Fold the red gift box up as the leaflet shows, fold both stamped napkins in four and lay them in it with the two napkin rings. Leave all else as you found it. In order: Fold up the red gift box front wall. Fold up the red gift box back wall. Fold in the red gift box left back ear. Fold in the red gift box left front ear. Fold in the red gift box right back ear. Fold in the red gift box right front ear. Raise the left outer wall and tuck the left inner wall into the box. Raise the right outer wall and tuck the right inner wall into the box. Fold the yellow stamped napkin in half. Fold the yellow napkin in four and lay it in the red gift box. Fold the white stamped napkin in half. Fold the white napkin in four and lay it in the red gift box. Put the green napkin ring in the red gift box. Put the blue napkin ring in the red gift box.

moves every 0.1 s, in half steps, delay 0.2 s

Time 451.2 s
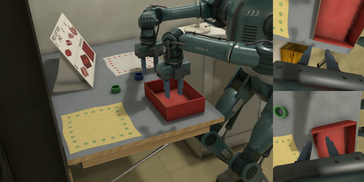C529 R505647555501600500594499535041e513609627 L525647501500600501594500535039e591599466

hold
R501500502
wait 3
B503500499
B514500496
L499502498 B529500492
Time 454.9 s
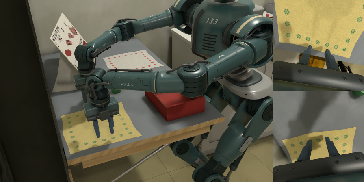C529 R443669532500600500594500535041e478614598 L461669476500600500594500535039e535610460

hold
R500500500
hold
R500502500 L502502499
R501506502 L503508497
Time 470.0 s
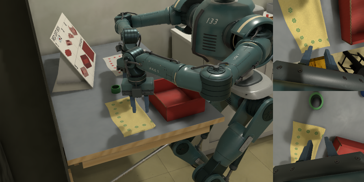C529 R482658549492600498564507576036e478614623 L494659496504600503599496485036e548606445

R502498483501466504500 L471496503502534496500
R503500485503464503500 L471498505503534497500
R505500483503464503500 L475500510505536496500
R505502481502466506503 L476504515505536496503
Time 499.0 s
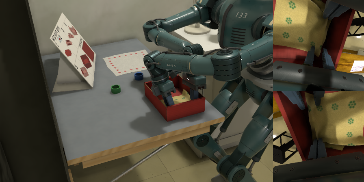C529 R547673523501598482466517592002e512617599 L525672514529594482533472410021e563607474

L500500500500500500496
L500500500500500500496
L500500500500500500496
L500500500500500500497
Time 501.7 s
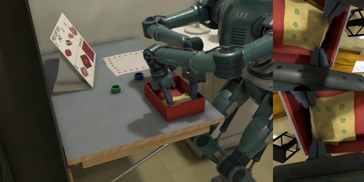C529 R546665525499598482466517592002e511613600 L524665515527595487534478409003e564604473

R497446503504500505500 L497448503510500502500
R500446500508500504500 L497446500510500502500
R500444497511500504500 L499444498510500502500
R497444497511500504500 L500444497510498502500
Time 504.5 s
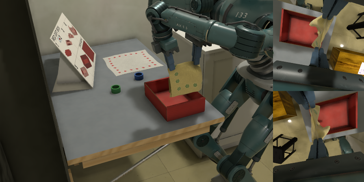C529 R546624521492600497465500594002e518583588 L524625511521598508535500406003e574584465

hold
R501498494 L502496496
R502498490503500500500 L504492492501500502500e511488494
R506496482e515482483 L506484485e519474492
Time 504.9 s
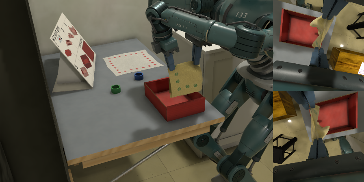C529 R546624521492600497465500594002e518583588 L524625511521598508535500406003e574584465

R508496475503500500500e522470480 L508478478503500500500e522476490
R509496470504500499500e525478474 L511474473506500501500
R510500468504500499500 L512476470
R509502467504500499500 L513478469503500500500
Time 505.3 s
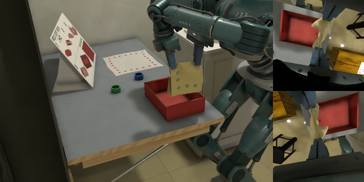C529 R548623517492600499465498594002e521580584 L526622508520598509535501406003e577581463

R509506467 L513482469e526488484
R509508467 L513486469503500500500e529482485
R507510471502500499500 L515488470e527486486
R504508479 L511492478
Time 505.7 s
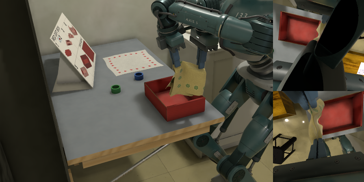C529 R550624509493600502465495594002e528579576 L529617501520597511535504406003e583578459

R503506487 L507496487
L503496495
R502500499
hold
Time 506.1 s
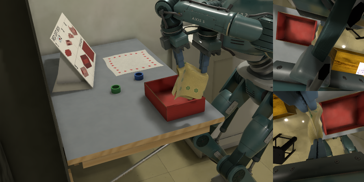C529 R551625505493600503465495594002e530580573 L531615497520597512534505406003e586577457

hold
hold
hold
hold
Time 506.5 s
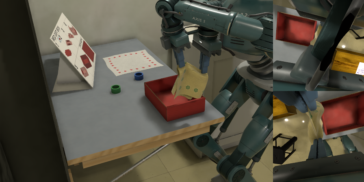C529 R551625505493600503465495594002e530580573 L531615496520597512534505406003e586577457

hold
hold
hold
hold
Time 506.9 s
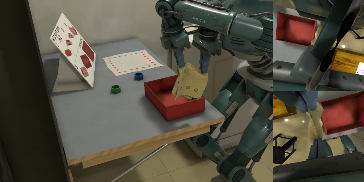C529 R551625505493600503465495594002e530580573 L531615496520597512535505406003e586577457

hold
hold
hold
R500506500 L499506498
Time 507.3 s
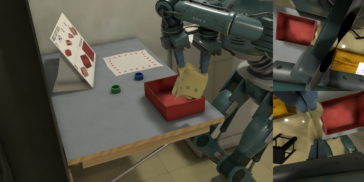C529 R551625505493600503465495594002e530580573 L531615496520597512534505406003e586577457

R502512499498500501500 L499514498
R503520500495500504500 L499526498
R503524500494500505500 L497536497497500500500
R503528500494500505500 L497544497
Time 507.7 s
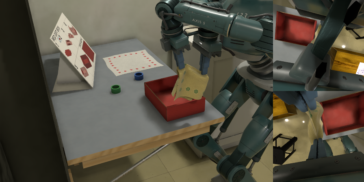C529 R551628505492600501465496594002e529581573 L531618496520597512534505406003e586579457

R501530502494500505500 L496546498497500500500
R499526506494500505500 L496546498497500500500e497512497
R498522510493500503500 L496544498497500500500e499506498
R495518517 L497540500496500501500e494512499
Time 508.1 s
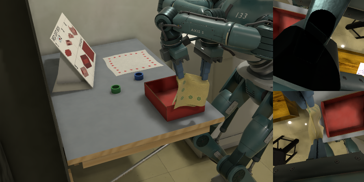C529 R551634505488599497465499594002e527583575 L530628496520597510534502406003e585583456

R495516519 L495536504e491514502
R492512522499500498500 L493530511497500500500
R492510525 L492524519
R490508526497500500500 L490516526497498500500
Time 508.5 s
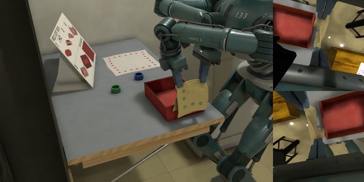C529 R551637508487599494465501594002e525584578 L530635496520598508534500406003e584584456

R492508525 L490510529497500500500
R492508525499500498500 L488508530497500500500
R490508523499500498500 L488510530499500498500
R490510523499500498500 L488512530499500498500
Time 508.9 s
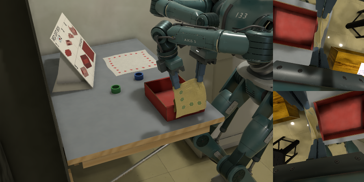C529 R548639515488599492465503594002e520585584 L527639502521598505535498406003e579586459

R490510523497500500500 L490512529497500500500
R493510523497500500500 L490512529496500498500
R492510522499500498500 L490512529
R492510519499500498500 L491512528497500500500e481496521
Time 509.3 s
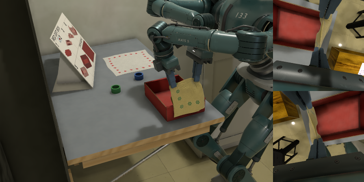C529 R546641520488599490465505594002e516586590 L525641509522598503535495406003e574587464

R494508518 L492512525497500500500
R496506514497500500500 L494508518
R496504508 L496506511
R498502504
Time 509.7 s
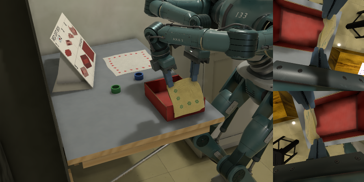C529 R545643523489599489465507593002e514587594 L523644514523597501535493406003e570587468

hold
hold
R498504504 L498504504
R496508508 L498510510
R494516515 L495516517
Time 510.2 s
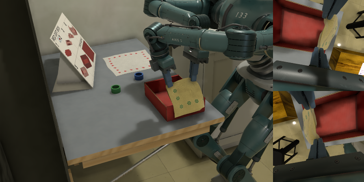C529 R545643524489599489465507593002e513588595 L523644514522597502535494406003e570587468

R493522523 L493522523
R491526528 L490526526
R491528528 L491528528
R491530528502500499500 L491530528498500501500
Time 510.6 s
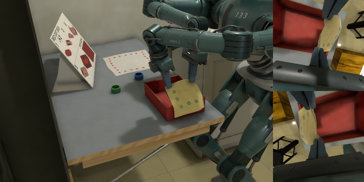C529 R543647528489599488465507593002e511590599 L521648519523597502534494406003e566589471

R492530525 L492530525
R492530525 L492530525500500503500
R492530525500500497500 L492532525e488508517
R493532523 L493532523500500503500
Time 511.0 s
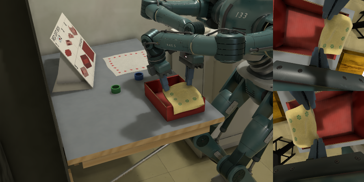C529 R542653533490599489465507593002e510593603 L520653524522597501534493406003e564592475

R492532522 L493530523
R492530522503500500500 L492530522500500503500
R492530522504500499500 L492530522503500503500
R492528522504500499500 L492528522504500505500
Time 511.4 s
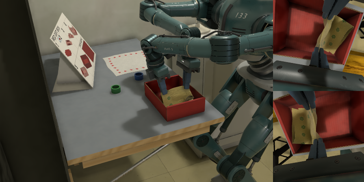C529 R540660538491599489465507593002e508597608 L518660529521598501535493406003e561594478

R490524523504500499500 L493526523504500505500
R490522526506500501500 L490522526504500505500
R490518529 L489518527
R490514529504500502500 L490514529504500502500
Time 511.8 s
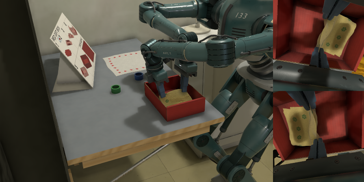C529 R538666543491599492465504594002e507599612 L516667534518598502535496406003e559598481

R490510529 L490510529504500502500
R492508522503500500500 L493508523504500502500
R494504515503500500500 L494504515
hold
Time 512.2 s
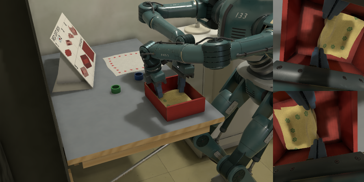C529 R536669550490599495465501594002e507601617 L514670540516599505534499406003e557602486

hold
L500500500
hold
R500500500
R498502504501500502500 L498502504501500502500
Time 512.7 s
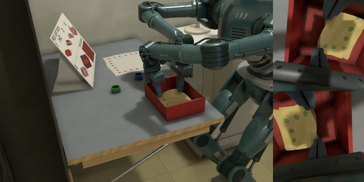C529 R535670551490599496465500594002e507601618 L513670542516599506535500406003e556602486

R496504508504500502500 L498504510504500502500e498494504
R493506516507500502500 L495506517507500502500e497502505
R492508522508500504500 L491506520508500504500e497510505
R490508526508500504500 L489508524510500502500e496512508
R489506524510500502500 L489508524510498502500
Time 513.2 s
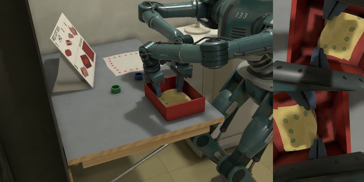C529 R534671553489599500465496594002e507600618 L512671544514599509534504406003e556603487

R492506519507500502500 L495506519507500502500
R494504512504500502500 L497504513505500503500
R497502505503500500500
L498500501
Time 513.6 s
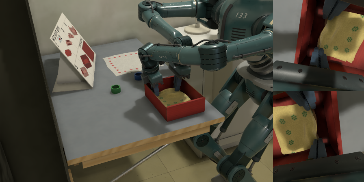C529 R532672558487599505465491593002e506600620 L510673549512598515534510407003e555605488

hold
hold
R500502500500500500515 L500500500500500500514
hold
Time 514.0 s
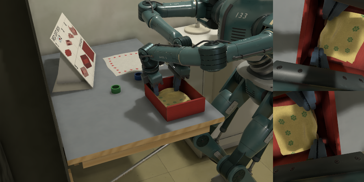C529 R532672558487599506465490593002e506600620 L510673549512598516535511407003e555605488

R500500500
hold
hold
R502494499 L500494500
